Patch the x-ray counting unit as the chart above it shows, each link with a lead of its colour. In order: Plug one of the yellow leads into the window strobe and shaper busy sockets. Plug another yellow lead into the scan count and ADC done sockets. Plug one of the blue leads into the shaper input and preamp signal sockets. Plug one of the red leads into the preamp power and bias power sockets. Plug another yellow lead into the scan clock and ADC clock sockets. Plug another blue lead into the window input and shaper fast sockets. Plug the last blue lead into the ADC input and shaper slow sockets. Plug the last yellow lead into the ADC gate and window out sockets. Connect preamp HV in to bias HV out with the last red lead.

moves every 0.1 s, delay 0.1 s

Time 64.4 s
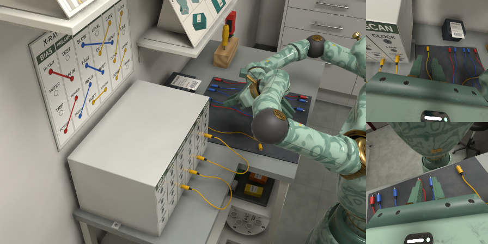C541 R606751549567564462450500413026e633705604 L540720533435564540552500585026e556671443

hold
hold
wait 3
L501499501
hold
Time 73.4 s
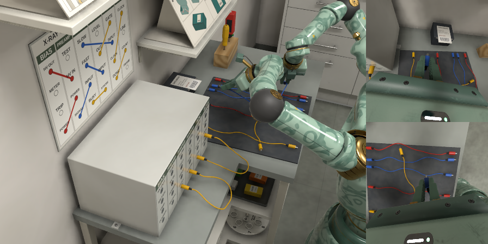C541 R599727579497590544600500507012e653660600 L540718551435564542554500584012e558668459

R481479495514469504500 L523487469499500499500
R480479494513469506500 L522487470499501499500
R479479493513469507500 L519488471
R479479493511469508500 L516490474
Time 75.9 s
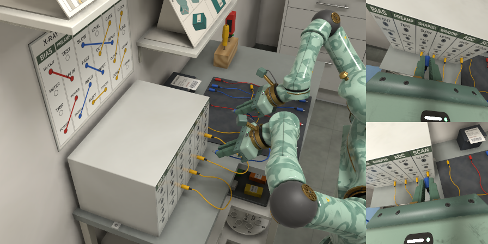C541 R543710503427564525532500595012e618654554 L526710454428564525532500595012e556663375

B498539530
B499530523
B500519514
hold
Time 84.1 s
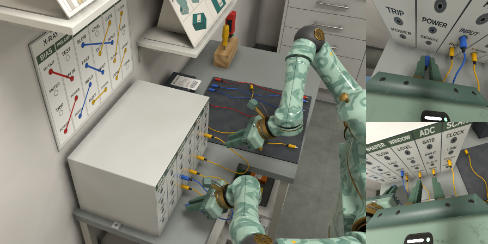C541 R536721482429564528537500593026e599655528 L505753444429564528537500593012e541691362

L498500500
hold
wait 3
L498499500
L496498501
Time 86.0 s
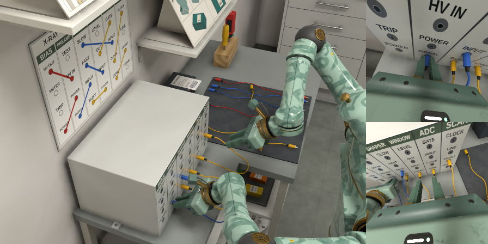C541 R537721482429564528537500593026e599655528 L495754447429564528537500593012e540693365

hold
L499500500
L501500499
L502500499
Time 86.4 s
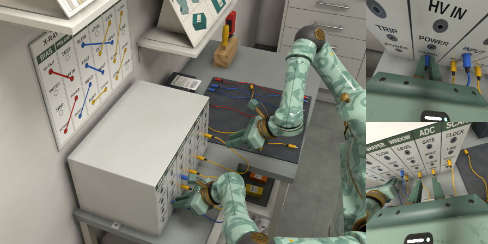C541 R536721483429564528537500593026e599655528 L495754447428564528537500593012e540693364

hold
hold
L502500499500500499514
hold
hold
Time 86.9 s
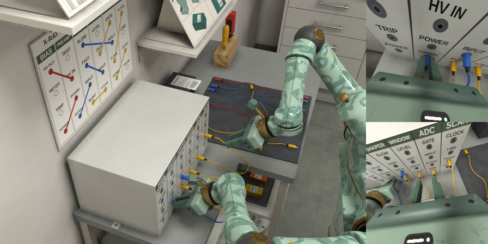C541 R536721483429564528537500593026e599655528 L495754447428564528537500593016e540693364

hold
L502497500
L505495498
R501498501 L511490496
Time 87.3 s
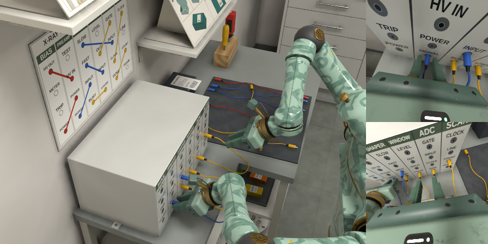C541 R536721482429564528537500593026e599655528 L496753446429564528537500593026e540693364

R502495504500499500500 L517484493
R502490509500497500500 L522476489
R503484515500495500500 L524470486500499500500
R503480518500493500500 L525463483500497500500
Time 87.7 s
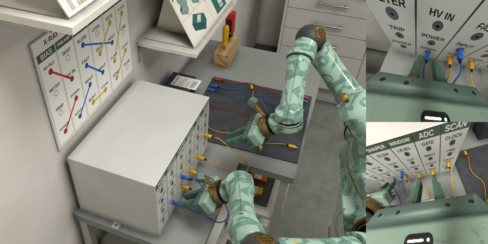C541 R537719485428564526534500594026e603655534 L504746443429564529537500593026e543685359

R504478519500493500500e525508531 L524457480500495500500
R503481517500494500500e519512528 L523452477499494500500
R502487512500496500500e512511520 L521451476499494499500
R501493506e506507511 L520453477500495499500
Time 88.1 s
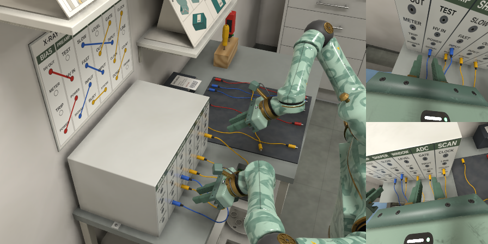C541 R538711492426564519525500597026e611659545 L513728435427564524531500595026e550673351

R501497502 L518457478500495499500
L515465482499496500500
L511475488499497500500
L506486494500498500500
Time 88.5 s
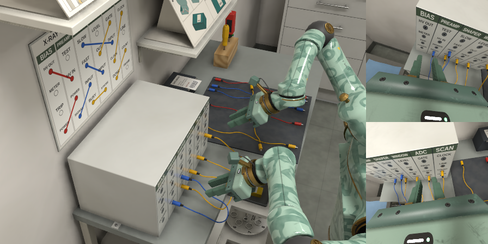C541 R538710493426564519524500597026e612660546 L520712426426564520526500597026e558666345

hold
hold
hold
hold
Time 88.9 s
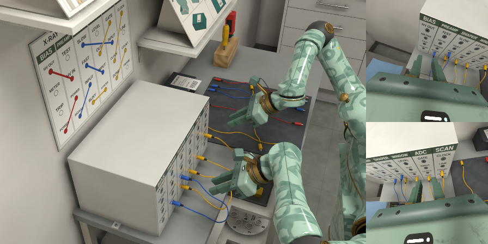C541 R538710493426564519524500597026e612660546 L521710426426564519524500597026e558665344

L501499499 B500498497
B500493487
B500486472
B500478458
B500471446
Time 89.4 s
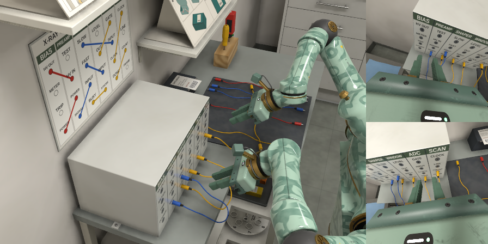C541 R543710503427564523530500595026e622660554 L522710436427564523530500596026e554665357

B500466435
B499463429
B499461425
B499460424
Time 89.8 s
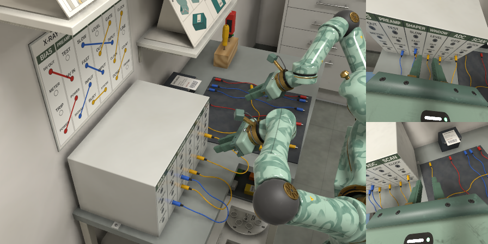C541 R563710538433564536547500588026e652660573 L530710476432564536547500588026e546665393

B499461427
B500465433
B500470442
B500475454
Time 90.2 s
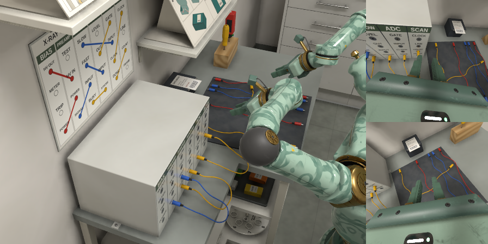C541 R592710570441564549564500577026e685660586 L548710516441564549564500577026e546665430

B500482468
B500490482
L499500498
hold
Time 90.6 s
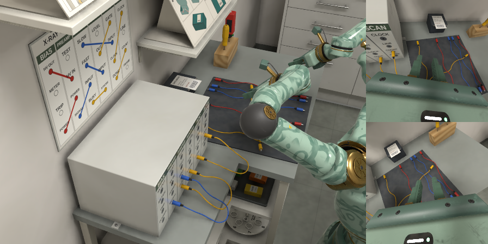C541 R606710581445564553570500571026e696660588 L557710531445564554570500571026e548665442

hold
hold
hold
hold
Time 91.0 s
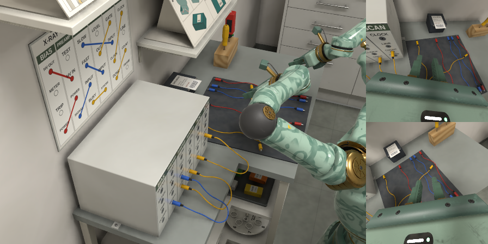C541 R606710581445564554570500571026e696660588 L557710531445564554570500571026e548665441

hold
hold
L500500500
R501501499499504499500 L497502501
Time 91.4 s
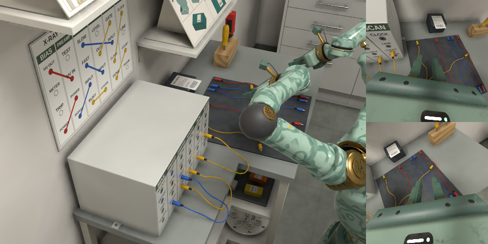C541 R605710581445564554570500571026e696660588 L557710530445564554570500571026e548665441

R502504498498508498500 L493506502
R504507497495516496500 L486511504
R507510498493523495500 L481515506
R510513498491528495500 L478518507
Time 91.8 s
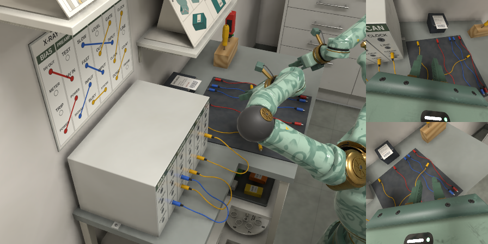C541 R607712580457569558581501559026e691658586 L552713532445564554570500571026e546667441

R512515499490530495500 L479518507
R513515500488532496500 L484513506
R513514499488532497500 L490507504
R513514498488532498500 L496503501
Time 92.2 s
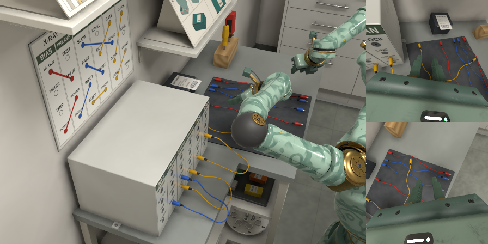C541 R612719580492582557599501512026e678656582 L544720535445564554570500571026e543673442

R512515497489532500500
R510515496492533501500
R509515494495534501500
R506515491498533500500
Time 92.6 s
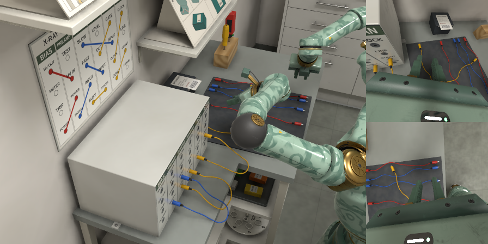C541 R616725578517588545594500465026e671660583 L544720535445564554570500571026e543674442

R504515488499533500500
R502515486501534500500
R501514485502533498500
R498513483505532494500
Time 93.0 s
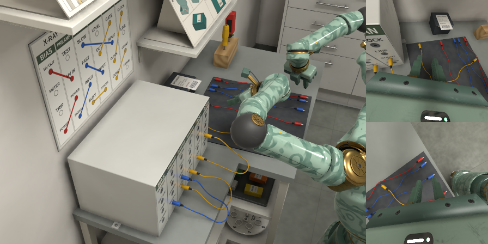C541 R617731574534588534571500429026e665664582 L544720535445564554570500572026e543674442

R496512481506530490500
R494512480507528485500
R494513480507527483500
R493517479505528483500
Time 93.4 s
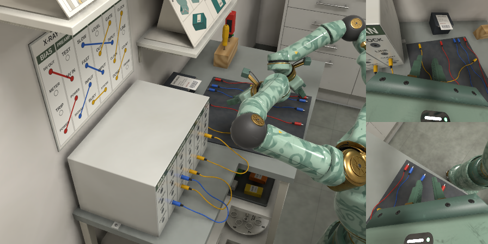C541 R615737565564575519529499404026e646671572 L544720535445564554570500572026e543674442

R493521479503529486500
R493525480501528491500
R495527482500526496500e493539514
R498522488499519499500
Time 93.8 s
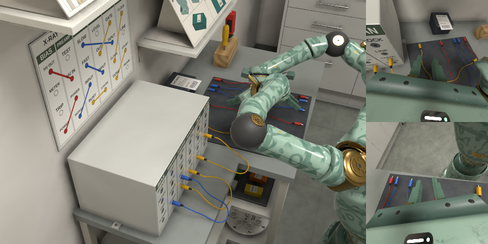C541 R612747557576564492489500401026e637685571 L544720535445564554570500571026e543674442

R500515493499513500500
R500507496500507501500
hold
hold
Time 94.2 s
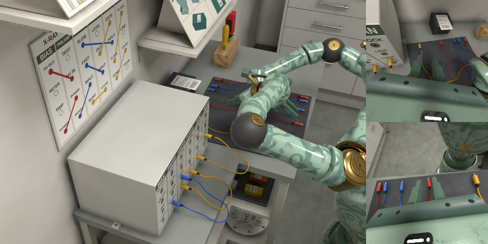C541 R612751555575564482477500403026e638691575 L544720535445564554570500571026e543674442

hold
hold
R502503499500500500500
R505508499500501500500
R508515498500502500500
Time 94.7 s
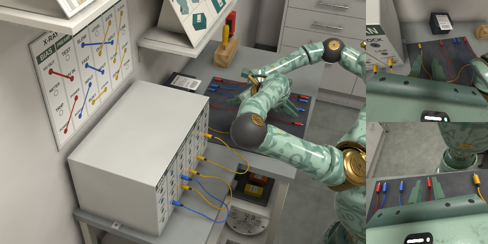C541 R613753555575564482477500403026e639692576 L544720535445564554570500571026e543674442

R509519498500502500500
R508520498500502500500
R505517498
R503512499
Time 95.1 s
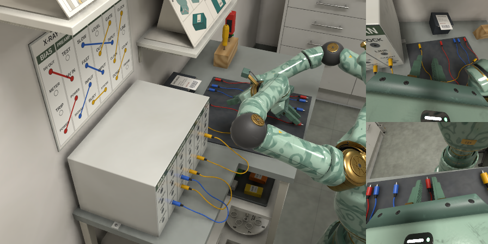C541 R616761554574564480474500403026e640698579 L544720535445564554570500571026e543674442

R501508499
hold
hold
R501500500
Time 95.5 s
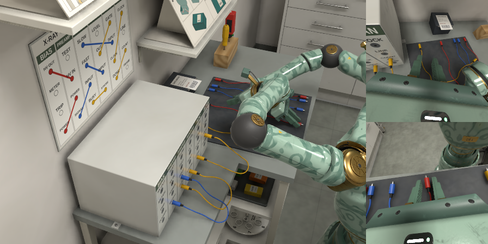C541 R616763554574564480474500403026e640700580 L544720535445564554570500571026e543674442

R501500500500500500474
hold
hold
hold
hold
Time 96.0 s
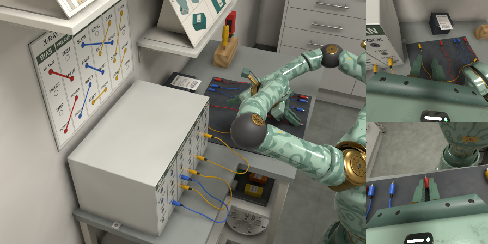C541 R616763554574564480474500403012e640700580 L544720535445564554570500571026e543674442

hold
R500497500
R500493500500499501500 L500500501
R500488500501497505500 L499501505
R499486501502494509500 L497504510
R498488502503489515500 L495509520
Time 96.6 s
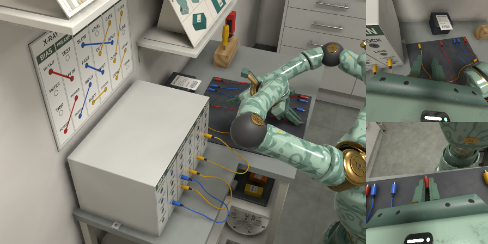C541 R616760554572568483477500403012e642696581 L543721536445564554570500572026e543674444

R496490502503484520500 L492514530500499500500
R495493503502481524500 L490517539
R494495504500481526500 L488518543
R494496504498480527500 L487520545
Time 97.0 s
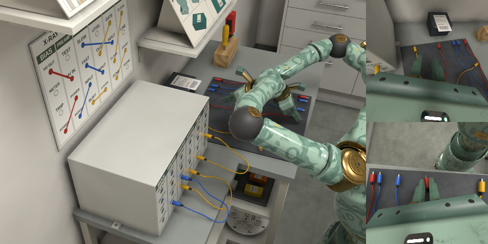C541 R614756555550586500501500400012e651690587 L539727550445565553569500572026e543678458

R494495503496480528500 L487520546500499501500
R493495503494480527500 L488521545500497501500
R493496503493480526500 L489522543501495500500
R494497503492481523500 L490524538501491500500
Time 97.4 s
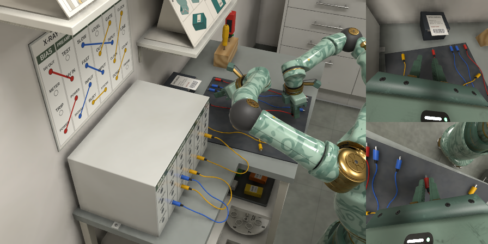C541 R611754557512599503530499405012e665692596 L533736569443565551567501575026e547686476

R495496502492484520500 L491526532501486501500
R497497502493489514500 L494526525501483501500
R498498501495493509500 L496523518501482501500
L497517510501485500500
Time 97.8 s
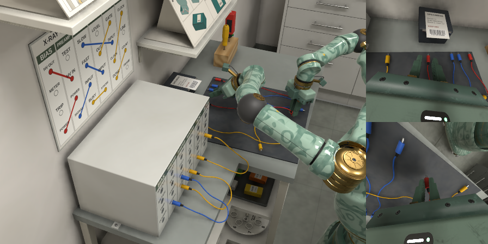C541 R609753558487599493549500413012e677697601 L529747581434565538550500587026e557695493

R500499499499499501500 L498510506501490500500
R500499499 L499505502501495500500
hold
hold
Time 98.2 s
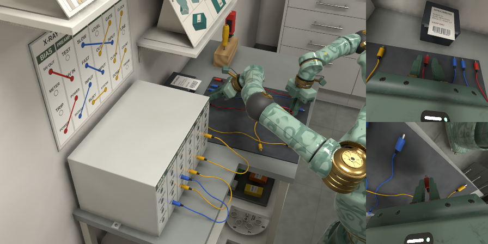C541 R608753558485598491551500414012e677697601 L529751584430565530539500592026e562698498

hold
hold
L499502501
L496507503500502501500
L493514505500504501500
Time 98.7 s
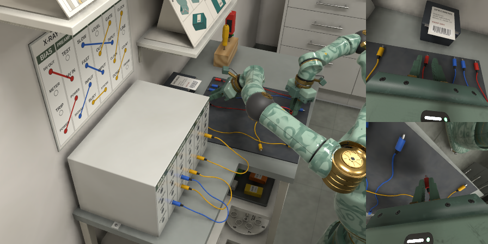C541 R608753558485598491551500414012e677697601 L528752584430564530539500592026e562699498

L491518506500505500500
L492519505
L495516503500502500500
L499512501
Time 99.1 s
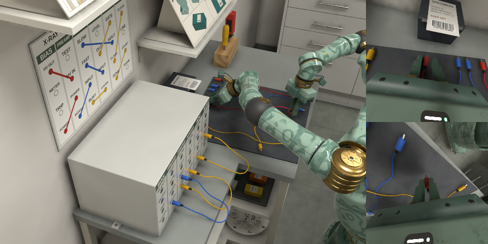C541 R608753558485599491551500414012e677697601 L524760586431564533543500590026e562705499

L500507500500501500500
L501503500
hold
hold
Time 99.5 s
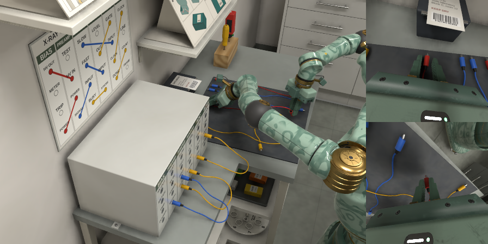C541 R608753558485598491551500414012e677697601 L524762586431564534544500590026e562706499

hold
L500501499500500500474
hold
hold
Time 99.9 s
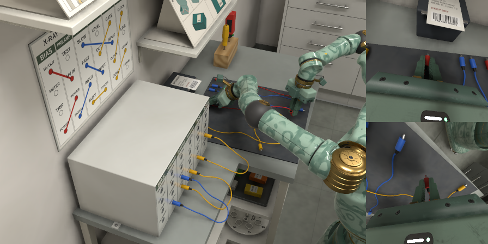C541 R608753558485598491551500414012e677697601 L524762587431564534544500590012e562706499

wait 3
L500496499
R500499500500499500500 L500489498
R499497500501497499500 L498476497
R498494499502493497500 L496466496
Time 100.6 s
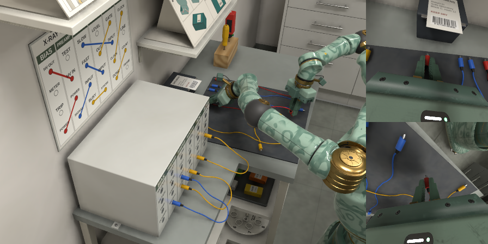C541 R608753558486599491552500415012e677697601 L524758586431564534545500590012e561703498

R495489499504487494500 L491457496
R492485500507482492500 L488452496
R490481500510477490500 L487450494
R489478500511474490500 L488453490
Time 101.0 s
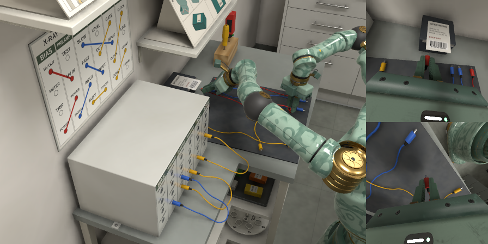C541 R606748558496600496568500427012e671691598 L520742585431564534545500589012e559695495

R488476500513472491500 L492460483500502500500e487480480
R488476500514472492500 L495467476500503500500e482480471
R488476500515472493500 L499476466500505500500
R488477500515472494500 L504483460500505500500
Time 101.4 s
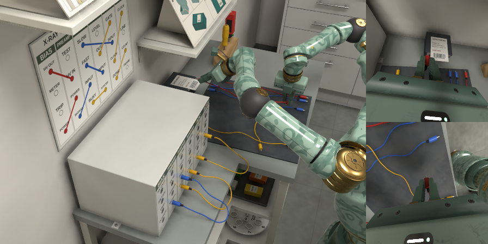C541 R600739558507599516591500459012e659678588 L517726577433564537548500588012e555686487

R488477500516472496500 L510487456499506500500
R487477500516472498500 L515488455499506499500
R487477500516472500500 L521487454499506499500
R487477500516472501500 L526488454500506499500
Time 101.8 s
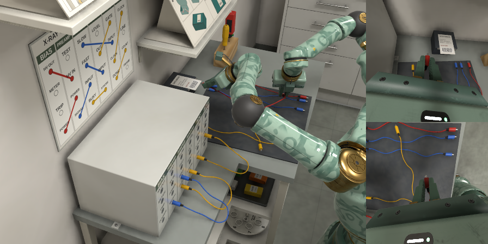C541 R594728559498591542600500504012e654663574 L524720557437564544557500582012e545676463

R487476500516472503500 L531488454500506500500
R487476499516472504500 L534488454499506500500
R488476499515472506500 L535488454499506499500
R488477499514473507500e517491504 L534489455499506499500
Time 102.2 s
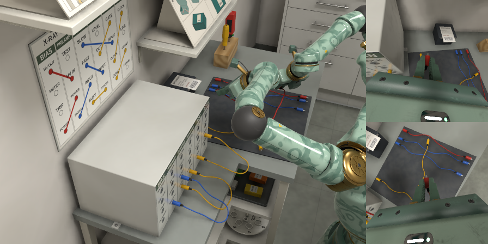C541 R589718559473579556590500543012e659656570 L537714538441564550564500577012e544672444

R489479499512475508500 L530489459499505499500
R491483499510479508500 L523491465499504499500
R493487499507485506500 L515494475499503499500
R496491499504491504500 L509496484500502500500
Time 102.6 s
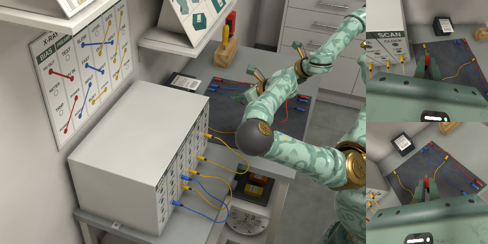C541 R585712558450567555574500567012e664654572 L546711524444564553569500573012e545671432

R498495500502495502500 L504498492
hold
hold
R500500499
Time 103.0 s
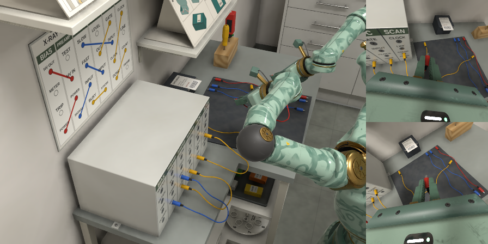C541 R584710558445564553570500572012e667654574 L548710521445564554570500572012e545671428

B500500501
B500504507
B499511520
L499500498500501500500 B499519535
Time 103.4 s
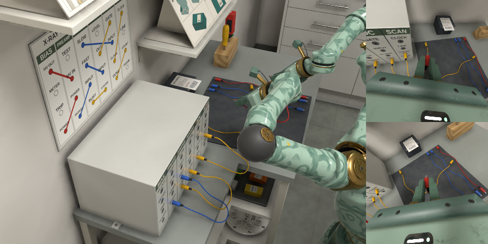C541 R581710555444564552568500574012e662654572 L546710517443564552568500574012e545671423

B498525548
B497531559
B496536568
B496539574
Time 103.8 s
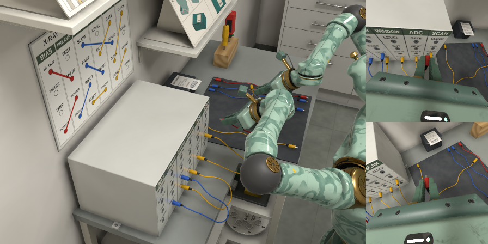C541 R559710528436564542555500584012e637654558 L531710485436564542555500583012e546671392

B496540576
B496540575
B496538571
B496534564
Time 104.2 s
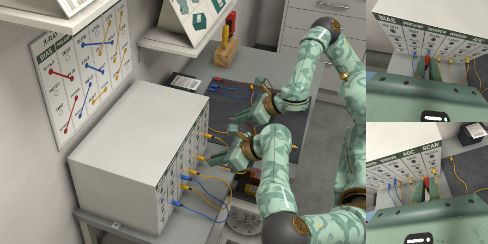C541 R538710487429564528536500593012e608654535 L520710439429564528537500593012e554671353

B497529554
B499522540
B500514526
hold
